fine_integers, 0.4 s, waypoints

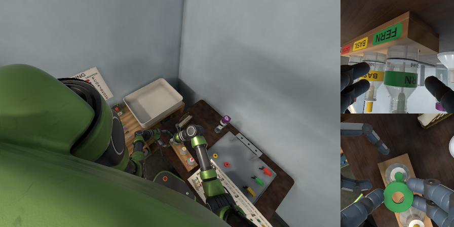R 385 143 194, 21 19 -96, 75 -66 3, 26, tips 0 -22 145, 12 19 145, -12 22 146. L 377 207 90, 22 -86 -46, 97 25 -1, 66, tips 0 42 146, 12 -41 147, -12 -41 147. Base. Camera 91 35 1043, 45 26 -86, 50 -87 0
38455,14327,19448,-27546,-12429,-4169,2603,0,-2244,14499,1151,1945,14549,-1152,2193,14566,37652,20694,8988,13182,17069,-8062,6586,0,4217,14596,1151,-4094,14657,-1152,-4063,14702,0,0,0

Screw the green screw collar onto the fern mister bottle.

38469,14342,19444,-27546,-12429,-4172,1103,0,-627,13902,1151,804,14197,-1152,657,14060,38328,20510,9250,12381,16943,-7894,6607,0,4237,14597,1152,-4102,14711,-1151,-4090,14704,6,-14,2
